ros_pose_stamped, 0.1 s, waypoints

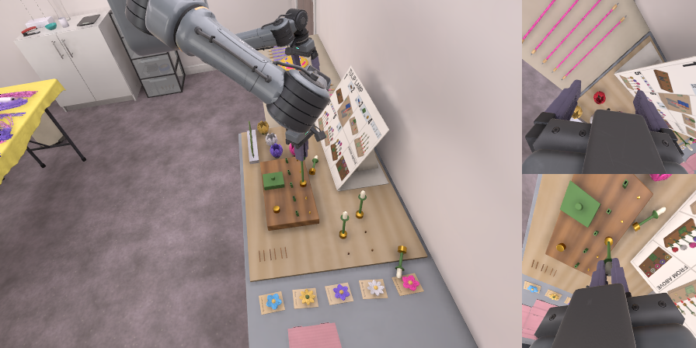R 319 -163 196, 0 0 -100, 71 70 0, 13. L 423 281 263, 17 1 -99, 61 -78 10, 94. Base. Camera 214 -925 928, -4 69 -72, 99 -8 -13
right_pose: {position: {x: 0.3195, y: -0.1634, z: 0.1958}, orientation: {x: 0.387, y: 0.922, z: -0.001, w: 0.001}}
right_gripper: {position: 0.0126}
left_pose: {position: {x: 0.4234, y: 0.2806, z: 0.2627}, orientation: {x: 0.941, y: 0.329, z: 0.083, w: 0.023}}
left_gripper: {position: 0.0940}
base: {forward: 0.0000, left: 0.0000, turn_left: 0.000}

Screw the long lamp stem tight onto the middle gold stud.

right_pose: {position: {x: 0.3199, y: -0.1629, z: 0.1958}, orientation: {x: 0.663, y: 0.749, z: -0.001, w: 0.001}}
right_gripper: {position: 0.0000}
left_pose: {position: {x: 0.4232, y: 0.2805, z: 0.2625}, orientation: {x: 0.941, y: 0.327, z: 0.084, w: 0.021}}
base: {forward: -0.0001, left: -0.0004, turn_left: 0.000}
